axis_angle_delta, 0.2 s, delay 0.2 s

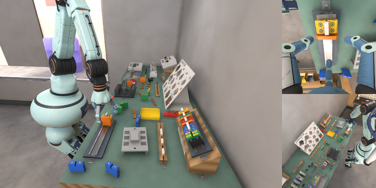R 236 -259 916, 2 -1 -100, 76 -65 3, 82, tips 0 -49 147, 43 25 147, -42 25 146. Base. Camera 369 -856 1328, 8 90 -44, 100 -8 1

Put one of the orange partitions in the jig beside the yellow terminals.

position: -0.6 0.0 -2.4; rotation: 0.58 0.81 -0.09 1.1; gripper: 8.3; thumb: 0.0 0.0 0.0; index: 0.0 0.0 0.0; middle: 0.0 0.0 0.0
